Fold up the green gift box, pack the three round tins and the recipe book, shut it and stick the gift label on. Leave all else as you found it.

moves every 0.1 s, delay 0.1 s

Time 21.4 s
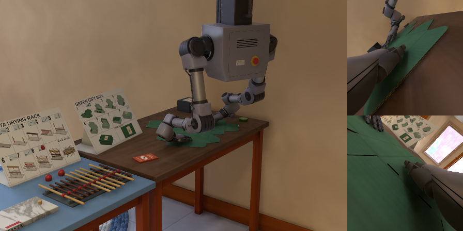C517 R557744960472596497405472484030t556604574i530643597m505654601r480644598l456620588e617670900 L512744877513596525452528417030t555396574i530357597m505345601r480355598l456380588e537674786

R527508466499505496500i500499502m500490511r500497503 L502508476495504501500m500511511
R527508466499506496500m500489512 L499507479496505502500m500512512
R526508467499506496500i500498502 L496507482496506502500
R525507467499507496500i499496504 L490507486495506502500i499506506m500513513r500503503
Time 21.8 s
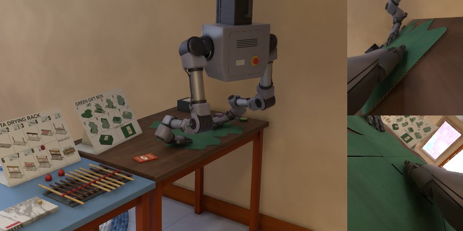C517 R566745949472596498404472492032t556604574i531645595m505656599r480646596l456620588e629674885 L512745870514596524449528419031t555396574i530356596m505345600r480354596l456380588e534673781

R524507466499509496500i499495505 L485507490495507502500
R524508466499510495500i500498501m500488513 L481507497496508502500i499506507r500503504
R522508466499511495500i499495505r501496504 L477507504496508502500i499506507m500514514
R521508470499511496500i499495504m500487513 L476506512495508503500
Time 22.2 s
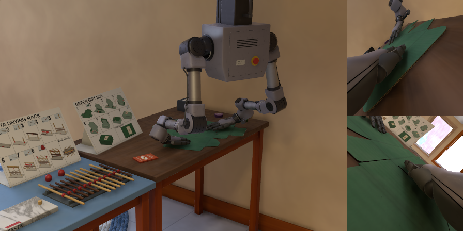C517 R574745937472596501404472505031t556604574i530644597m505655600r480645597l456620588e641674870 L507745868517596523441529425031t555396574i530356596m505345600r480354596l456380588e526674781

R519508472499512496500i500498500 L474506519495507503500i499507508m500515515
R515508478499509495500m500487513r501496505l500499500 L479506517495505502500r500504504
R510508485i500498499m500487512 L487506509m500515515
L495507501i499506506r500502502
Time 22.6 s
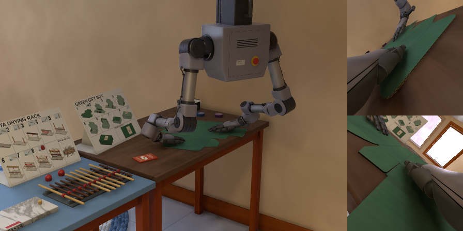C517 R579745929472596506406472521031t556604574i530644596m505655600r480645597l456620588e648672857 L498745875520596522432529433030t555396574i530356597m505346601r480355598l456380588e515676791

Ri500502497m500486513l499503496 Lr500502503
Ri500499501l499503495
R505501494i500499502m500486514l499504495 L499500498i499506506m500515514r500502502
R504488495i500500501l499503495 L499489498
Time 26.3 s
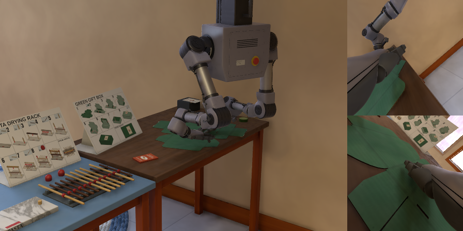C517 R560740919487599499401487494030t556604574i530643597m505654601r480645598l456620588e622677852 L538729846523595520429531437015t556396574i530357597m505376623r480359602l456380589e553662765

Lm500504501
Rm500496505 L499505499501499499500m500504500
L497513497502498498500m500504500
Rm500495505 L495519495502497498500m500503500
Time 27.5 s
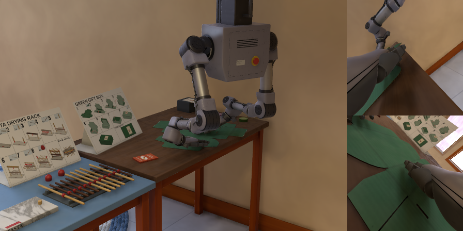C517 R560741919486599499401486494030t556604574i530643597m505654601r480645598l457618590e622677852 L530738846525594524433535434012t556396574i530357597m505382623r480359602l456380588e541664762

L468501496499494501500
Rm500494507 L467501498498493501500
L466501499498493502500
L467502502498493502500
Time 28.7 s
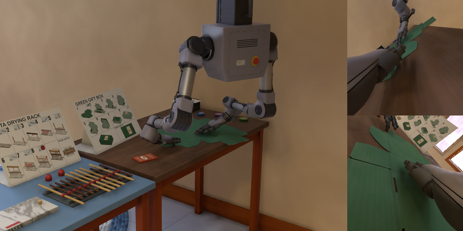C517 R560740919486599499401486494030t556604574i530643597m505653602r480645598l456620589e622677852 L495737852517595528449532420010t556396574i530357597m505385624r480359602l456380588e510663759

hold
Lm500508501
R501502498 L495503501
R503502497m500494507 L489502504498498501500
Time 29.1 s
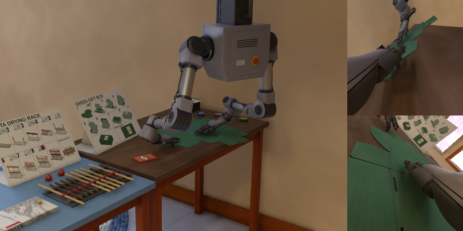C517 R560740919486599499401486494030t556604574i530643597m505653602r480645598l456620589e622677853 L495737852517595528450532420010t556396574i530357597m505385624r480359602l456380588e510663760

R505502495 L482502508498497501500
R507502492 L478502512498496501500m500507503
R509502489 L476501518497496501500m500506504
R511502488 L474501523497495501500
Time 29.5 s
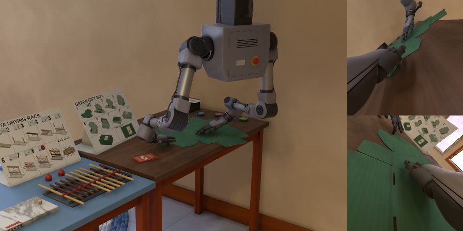C517 R562740917486599500401486495030t556604574i530643597m505654602r480645598l456620588e623676851 L488737856516595528453532418010t556396574i530357597m505386624r480359602l456379587e506664763

R511502488 L474502528497495501500m500504503
R509502490 L476502530497496501500
R506502492 L479502532497497502500m500504501
R504502495 L482502533497497502500m500504500
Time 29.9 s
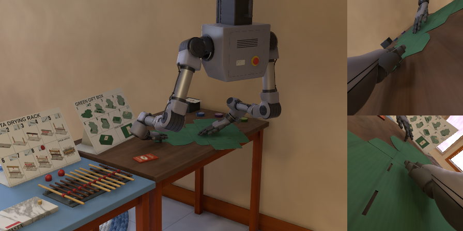C517 R565740913486599500401486495030t556604574i530643597m505654602r480645598l456620588e627676847 L478737868514595527457530415011t556396574i530357597m505385625r480359602l456379587e502668773

R503502496 L485502534497497501500m500501499
R502502496 L486502535497497501500m500501498
R501502496 L488502536498497501500
R500502496 L491501536498497501500
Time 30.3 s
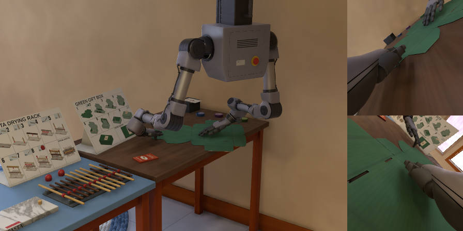C517 R566740911486599500401486495030t556604574i530643597m505654602r480645598l456620588e628675845 L471737881512596526459529413011t556396574i530357597m505385623r480359602l456379587e500672787

L495500537497497501500m500502502
R500502497 L497500538m500503503
R500502497 L499501538498498501500m500505504
R499502497 L500501537498498502500m500505504
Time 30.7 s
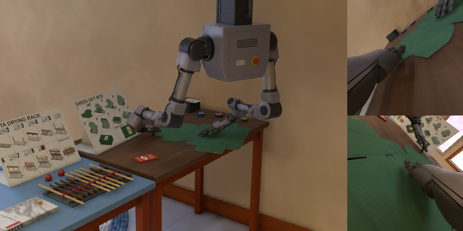C517 R566740911486599500401486495030t556604574i530643597m505653602r480645598l456620588e628675844 L468736897511596525462527412010t556396574i530357597m505386624r480359602l456379587e501674803

R497502499m500494506 L503502537497498502500
R494502501 L505502537497498501500m500503503
R491502503 L506503537497498501500m500501501
R490502503 L508503536497498501500m500499499
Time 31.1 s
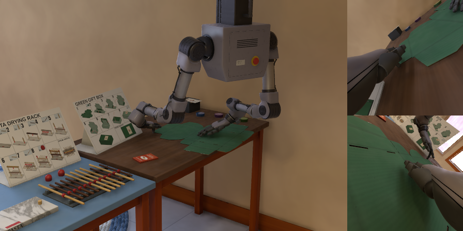C517 R564740911486599499401486494030t556604574i530643597m505653602r480645598l456620588e626675844 L469736912509597524464526410009t556396574i530357597m505387626r480359602l456379587e503674819

R490502503m500494505 L510503535496498501500m500497497
R492502502 L512503533496498501500m500495496
R492502502 L513502530m500495496
R493502501m500496505 L514501528498499501500
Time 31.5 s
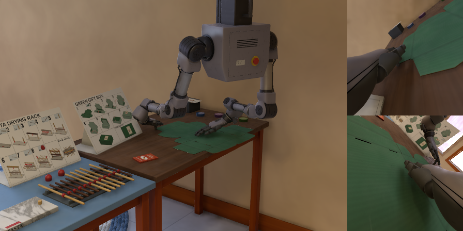C517 R560740912486599499401486494029t556604574i530643597m505652603r480645598l456620588e622676845 L472736926508597522466523409011t556396574i530357597m505383623r480358602l456379587e505671833

R493502501m500497504 L514500525498499501500m500499500
R494502501 L513499522498498501500m500504503
R494502501m500495505 L512499519m500505504
R495502501m500494506l500500499 L510501515m500505504
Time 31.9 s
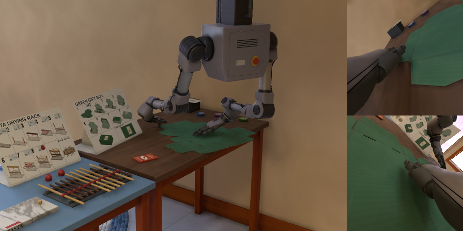C517 R557740913486599499401486494030t556604574i530643597m505653602r480645598l456621587e619676846 L477736936507598520468521408011t556396574i530357597m505384623r480358602l456379587e508667843

L508502510m500505504
R499502500m500495506 Lm500505503
Rl500500499 Lm500503502
Rl499503496 L503505498m500501500
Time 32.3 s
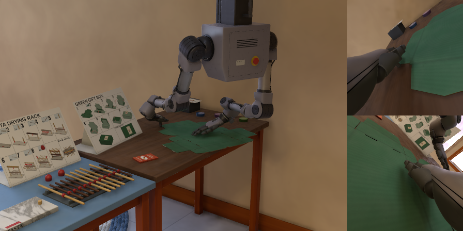C517 R556740913486599499401486494030t556604574i530643597m505653603r480645598l457619590e617676847 L479735940507598521469522408009t556396574i530357597m505387626r480358602l456379587e509666846

Lm500498498
R501497499m500496505 L502499496498500500500m500496497
R501487499 L501488492m500495496
R501480499m500497503 L499480488m500495496
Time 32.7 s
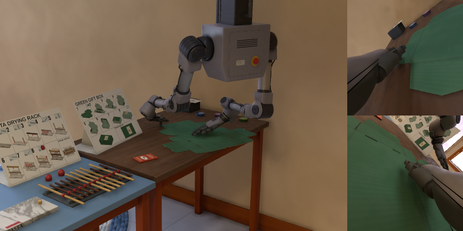C517 R556739913486599499401486494029t556604574i530643597m505651605r480645598l456619589e617676846 L480734939507598520469522407010t556396574i530357597m505385624r480358602l456379587e510666846

R500479500m500502498 L498480485499501500500m500499500
R505481502499498500500m500504495 L499483480500503500500m500502502
R512483505499496501500m500504495 L502486474500505499500
R520485508498495501500 L506489467500507498500
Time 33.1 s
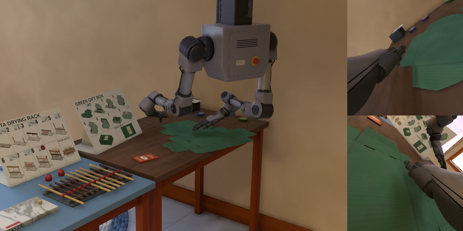C517 R557731913487599498401487493029t556604574i530643597m505652604r480645598l456619589e617675845 L479726932507598520467521408011t555396574i530357597m505383623r480358601l456379587e513670839

R526487510498493502500 L509490461500509497500m500501501
R532487512497491503500 L511491454501511497500
R537488513497490503500 L513492449501513496500
R540488515496489504500 L515492447501514496500
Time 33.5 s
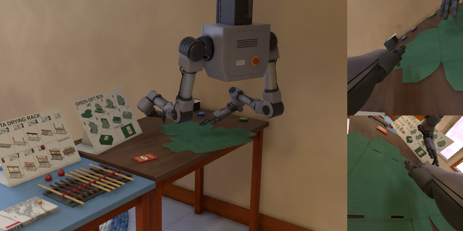C517 R569725917484599494403483482030t556604574i530643597m505653602r480645598l456620589e632676854 L483722915512597520456523413011t555396574i530357597m505385624r480358601l456379587e513675825

R543489516496489504500 L516492445500515495500
R544490517496488504500 L517494446500516495500
R545491516496488504500 L517494445501516495500
R543492516495488505500 L516494446501516495500
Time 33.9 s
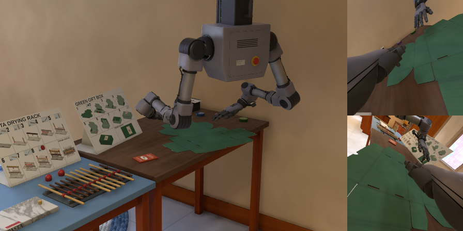C517 R586720923481597486408477467030t556604574i530643597m505653602r480645598l456620589e657668872 L490719893521596517439527425010t555396574i530357597m505385624r480358601l456379587e511676806

R542493515495489504500 L516495447500516495500
R539493515496490504500 L516496451500515495500
R535493513497490503500 L514496456501513496500
R531494511497491503500 L512496461501511496500
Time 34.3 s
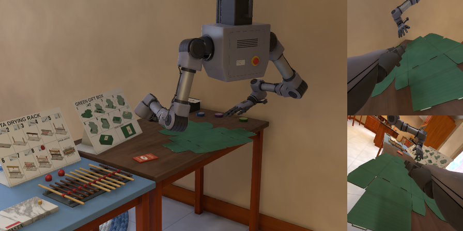C517 R603717929477595478416469455030t556604574i530643597m505653602r480645598l456620588e670657886 L497716872530595513427531439010t555396574i530357597m505385624r480358601l456379587e506674787

R526495509497493502500 L509496468500509497500
R517496507498495501500 L506497478500507498500
L503499490
hold
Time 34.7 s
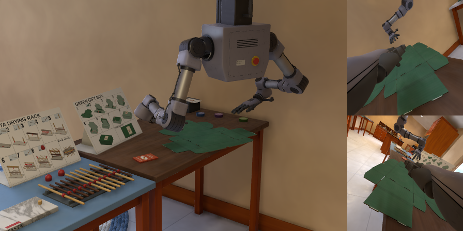C517 R612715933477593473421466449030t556604574i530643597m505653602r480645598l456620588e673652893 L501715860533594510421534449010t555396574i530357597m505385624r480358601l456379587e502669776

R500501500
hold
Lt503502501i500502502m500502500l500500499
Lt519519512i499510511m500518501r501505505
Lt521547530i497523521m500552489r505546521l505520514
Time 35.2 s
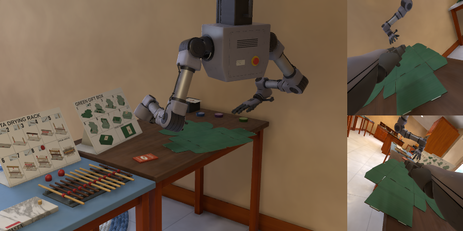C517 R612715933477593472421466449030t556604574i530643597m505653602r480645598l456620588e673652893 L501715860534594510421534449010t556396574i530357597m505385624r480358601l456379587e502669776

Lt501576544i496532523m500565465r508589503l513560511
Lt458591541i497525516m500549454r508591465l516580481
Lt446573523i498517508m500522462r504557447l512560461
Lt453545505l505525463
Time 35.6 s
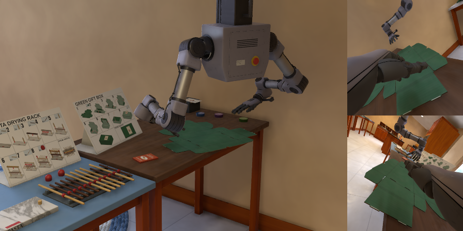C517 R612715933477593472421466449030t556604574i530643597m505653602r480645598l456620588e673652893 L501715860534594510421534449031t564466618i526389622m505451594r488444608l469438600e502669776

Lt477520497m500502493
Lt489508497r500500494l500501494
Lt495503499r500499496l500500496
Rt502499501i500499502m500499501l499502497 Lm500500499
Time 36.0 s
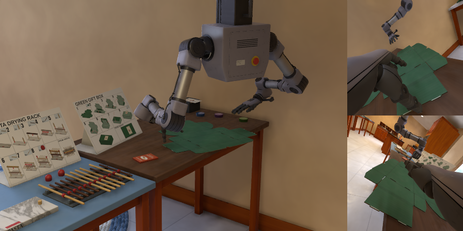C517 R612715933477593472421466449030t556604574i530643597m505653602r480645598l456620588e673652893 L501715860534594510421534449068t518511623i525399626m505457575r489461569l473463563e502669776

Rt517484510i499492510m500482515r501494505
Rt522456528i498481518m500436523r505455523l504484512
Rt504426544i497472522m500401495r508411507l512444514
Rt462409542i497473518m500412460r508407470l516420487
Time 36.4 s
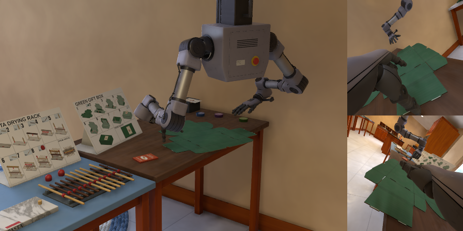C517 R612715933478593472421466449029t571590584i529636606m505632618r481634607l457618590e673652893 L501715860534594510421534449069t515512623i525399626m505457574r489460566l473463560e502669776

Rt441422524i498480510r504441449l513436463
Rt455455507m500488473r501480462l505471461
Rt479478497m500498493
Rt490492498m500499495r500499494l500499494
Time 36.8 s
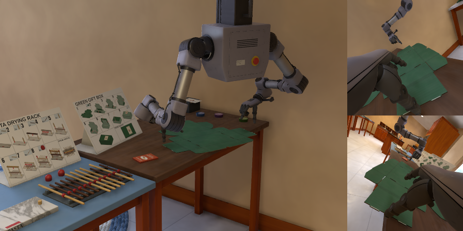C517 R612715933477593472421466449065t525496625i526606624m505544579r489541572l473538568e673652893 L501715860534594510421534449069t515512623i525399626m505457574r489460566l473463560e502669776

Rm500500496l500500495
hold
hold
hold
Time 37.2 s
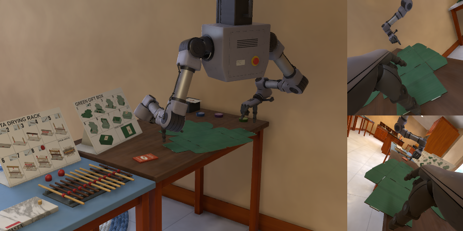C517 R612715933477593472421466449072t516488623i526605624m505544575r489540567l473537560e673652893 L501715860534594510421534449069t515512623i525399626m505457574r489460566l473463560e502669776

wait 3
R499501499t499507501i499493501 L500501500t500498501i500501500
R499502499t499511501i499490501 L500502500t500495501i500504500
R499503499t500513501i499488501 L500503500t500491501i499506499
R500503500t500511498i499489499 L500503500t500489501i500505499
R499503500t500511493i499489494 L499503500t500488500i500504498
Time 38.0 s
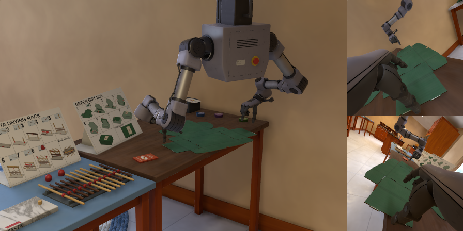C517 R612716932478593472421466449057t515498624i525595625m505544574r489540566l473537559e672653893 L501716860534594510421534449063t515508624i525405627m505457574r489460566l473463560e502669776

R499503500i499489489 L499503500t500492499i500505497
R499503499t500505493i500496493 L499503500t500496497i500507493
R499503499t500504494i500497494 L500503500t500495493
R499504499t501505499i500496500m500500499r500500499 L500504500i500504493
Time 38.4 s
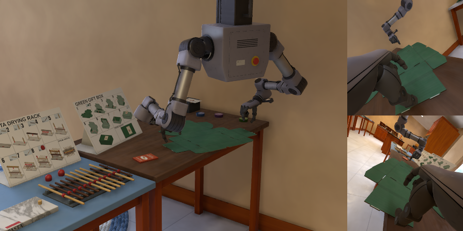C517 R611717932477593472421466449038t515510617i524581616m505544574r489540566l473537559e671654893 L501717860534594510421534449046t515496624i524413623m505457574r489460566l473463560e502670776

R499504499t500500499i500499499m500499500 L499504500t500496493i500504493
R499505499t500501500i500499500m500499500 L499504500t500496493i500504495
R499505499t500505498i500495498m500500498r500500498l500500498 L499505500t500497500i500503500l500500499
R499505499t500500499i500501500m500501500r500500501l500500501 L499506500t500492499i499507499m500500497r500500497l500500498
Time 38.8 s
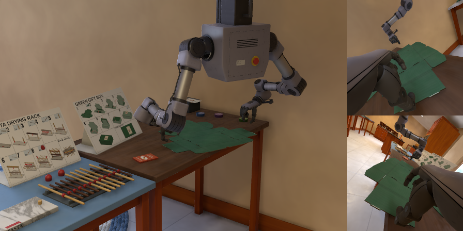C517 R611719932477593472421466449035t516512615i524580615m505543574r489540566l473537559e670655892 L501718860534594510421534449037t516490616i524419614m505457574r489460566l473463560e503670777

R499505499t500503499i500498499m500501499r500500499l500500499 L499506500t500499500i500501500m500499500r500500499l500499500
R499506499t500497498i501504499m500500501r500500501l500500501 L500506500t500497498i500503498m500500499l500499500
R499507499t500498499i500502499m500500501 L500506500t500495498i500504499m500500498r500500498l500499498
R499508499r500500501 L500507500t500502498i500497500m500500501r500500501l500500501
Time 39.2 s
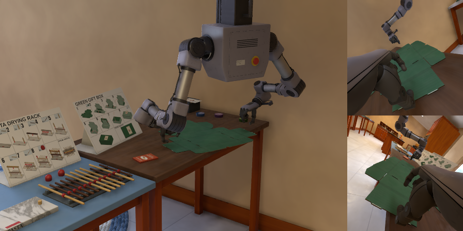C517 R611721932477593472421466449032t516515613i524578614m505544573r489540565l473537559e668657891 L500721860534594510421534449031t515486615i524423614m505456573r489460565l473462559e504670778

R498509500 L500509500l500501501
R498513500 L501514500
R498516499 L501516501m500500501
R499512499 L501511501
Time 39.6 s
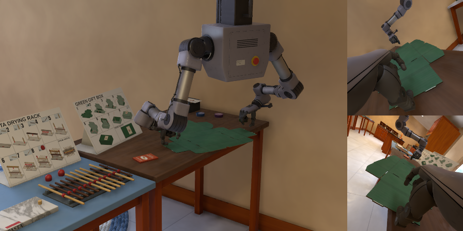C517 R610725931477593472421466449035t515513613i524580614m505544574r489540566l473537559e665659891 L500725860534594510421534449034t515487613i524420614m505456574r489460566l473463560e505671780

L501504500
hold
hold
R500501500 L500501500
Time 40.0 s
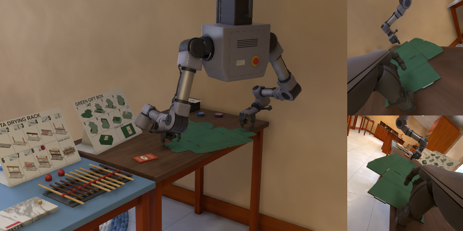C517 R610728931477593472421466449035t515513613i524580614m505544574r489540566l473537559e663661891 L501728860534594510421534449034t515488613i524420614m505456574r489460566l473463560e506672781

R500503500 L500503500
R500505500 L500505500
R500506500 L499506500
R500506500 L499506500
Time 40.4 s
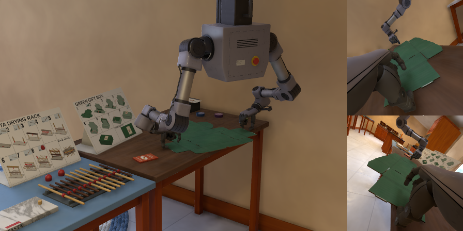C517 R610730931478593472421466449035t515513613i524580614m505544574r489540566l473537559e662661891 L501729860534594510421534449034t515488613i524420614m505456574r489460566l473463560e507672781

R500506500 L500506500
R500506500 L501506500
R500500500 L500500500
hold
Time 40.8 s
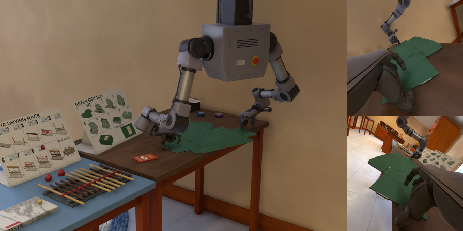C517 R610731931478594472421466449034t516514612i524580614m505544574r489540566l473537559e661662891 L501731860534594510421534449034t516487612i524420614m505456574r489460566l473463560e507673782

hold
hold
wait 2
L501500500
R498501498500501501500 L503501502
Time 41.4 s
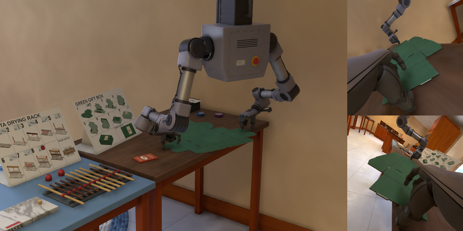C517 R610731931478593472421466449035t516513613i524580614m505544574r489540566l473537559e661662891 L501731860534594510421534449035t516488613i524420614m505456574r489460566l473463560e507673782

R495501496t499499500 L505502504500500499500
R493501495 L507502505
R492501494 L507501505
R495500496 L506499504
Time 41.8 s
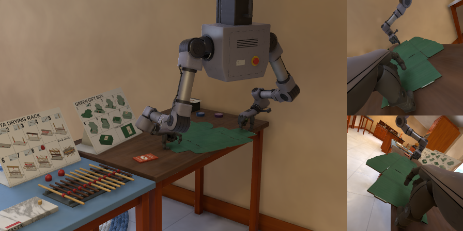C517 R608731930477594473421466449036t515511612i524580614m505544574r489540566l473537559e661662889 L502731862534593510421534449035t516489612i524420614m505456574r489460566l473463560e509673784

R496498496 L505498502
R496495497t500503499 L504495501t499496500
R497492498 L504492501t499495499
R496491498t500505498 L503491502
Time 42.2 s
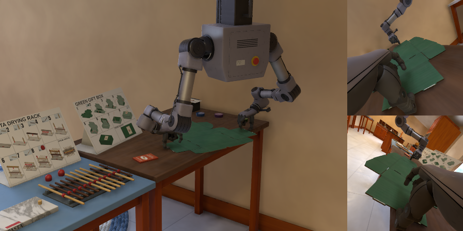C517 R607730929477594473421466449039t515508613i524580614m505544574r489540566l473537559e662662889 L503730862534594509421534449039t516492614i524420614m505456574r489460566l473463560e510674784

R496491497t500506498 L504491503t499493498
R494488496t500507498 L505488504
R493487496 L507486505t499492497
R493491496t500508497 L507490504
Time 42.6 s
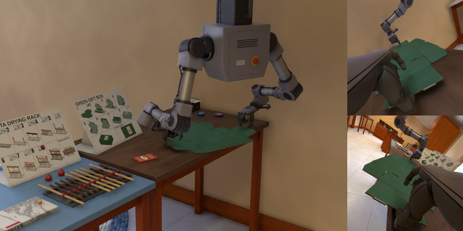C517 R607725929478594473421467449038t516509613i524580614m505544574r489540566l473537559e665660889 L504725862534594509421533448038t516491614i524420614m505456574r489460566l473463560e509673783

Lt499491496
R495500497t499508497
Lt498491497
Rt499507498
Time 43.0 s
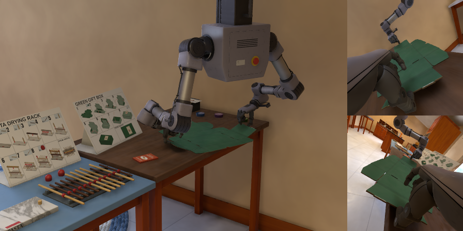C517 R607723929478594474420467449036t516511612i524580614m505544574r489540566l473537559e666659889 L504723863533594509421533448036t516489612i524420614m505456574r489460566l473463560e509673782

R495501496 L505501503
R493496495t499507499 L507496505t498492498
R490491493 L510490507
R487488491t499507499 L513487509t498492499
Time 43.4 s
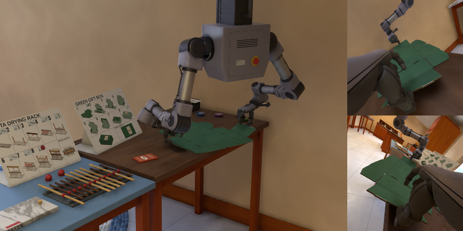C517 R606722929478594474420467449036t516512611i524580614m505544574r489540566l473537559e667659888 L505722863533594509421533448035t516488611i524420614m505456574r489460566l473463560e509673782

R485488490 L515488509
R484489490t498507500 L516489510
R484491489 L517491511t497495502
R483494488499501502500t498504502 L509494509501502499500
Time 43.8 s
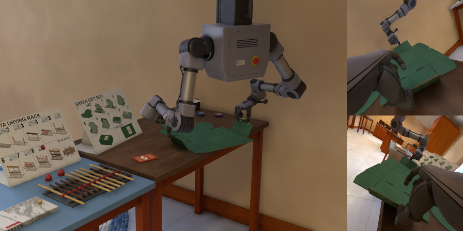C517 R601716926478594474421467449032t516515610i524580614m505544574r489540566l473537559e669658887 L510716866534594509421533448031t516484609i524420614m505456574r489460566l473463560e513674783

R482496485499502501500 L499497504t498498503
R480499481499503501500t499500503 L486499499500503499500t498501503
R479500478499504501500t501496502 L478500495500504499500t500504502
R485500485t501495501 L483499497500504499500t501505501
